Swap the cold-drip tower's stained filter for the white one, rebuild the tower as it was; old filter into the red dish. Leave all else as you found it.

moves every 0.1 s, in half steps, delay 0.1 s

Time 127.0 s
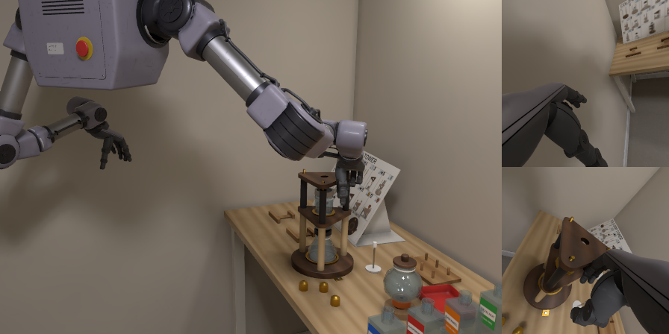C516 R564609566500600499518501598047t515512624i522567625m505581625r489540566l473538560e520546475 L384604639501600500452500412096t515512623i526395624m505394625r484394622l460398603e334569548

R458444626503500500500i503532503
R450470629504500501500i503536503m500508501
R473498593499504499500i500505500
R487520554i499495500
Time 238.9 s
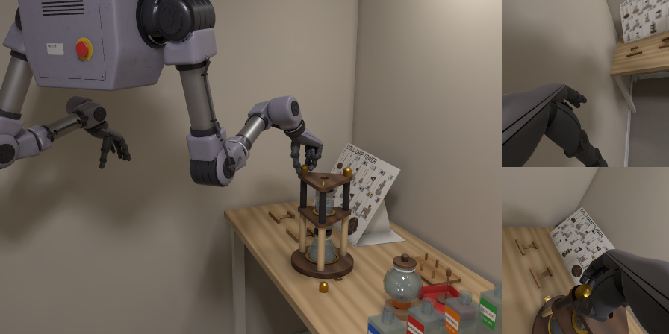C516 R540601602501600499565500576029t515525624i522569625m505569625r488541561l473538556e479576521 L383603640501600500452500412096t515512623i526395624m505394625r484394622l460398603e333569549

R500500497500386503500l500500502
R500500497500388503500
R501500499500386503500t500501500i500498500m500498500
R504498498500386503500t500505500i499495500m500495500
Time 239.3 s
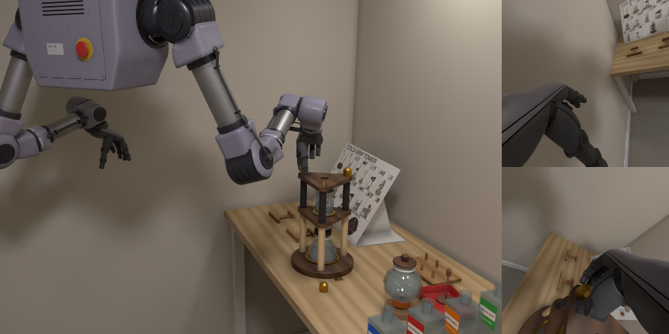C516 R540601602501600499491501600030t515525624i522569625m505570625r489540566l473538559e501570513 L383603640501600500452500412096t515512623i526395624m505394625r484394622l460398603e333569548

R504498498500388503500i499495500
R504498498500386503500t500504500i499494500m500495500
R501498499497394503500t500504500i500499500m500496500
R500498500497430503500t501503499i500497499m500499499
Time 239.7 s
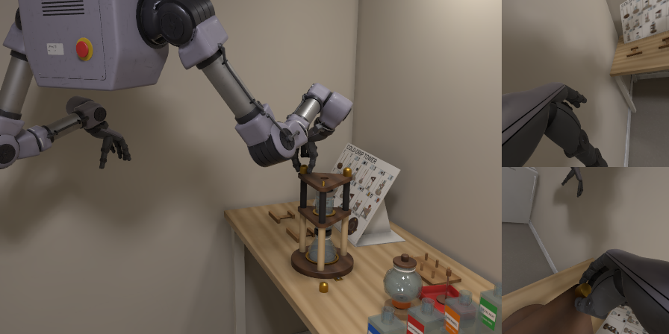C516 R541601601501600501421500562021t515529624i522565626m505565625r489540566l473538559e512563526 L383603640501600500452501412096t515512623i526395624m505394625r484394622l460398603e334569548

R500498500497476503500t501509498i500494498m500497498r500500498l500500498
R500500497497538500500t501513496i499492498m500496498r500500497
R499500499499586499500t501511497i499494498l500500497
R497500497500610500500t501512497i499493498m500495499r500500497
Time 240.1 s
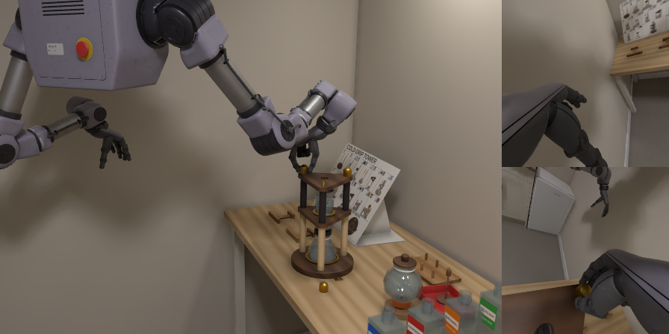C516 R541600602500600500410500545019t515530624i522564626m505564625r489540564l473538558e513560533 L383603640501600500452500412096t515512623i526395624m505394625r484394622l460398603e334569548

R497500500501614501500t502513496i499492498m500494498r500500497l500500498
R499500501503616500500t503515495i499491497m500493497l500500498
R497500503503614500500r500500497l500500498
R497498503501614499500l500501498
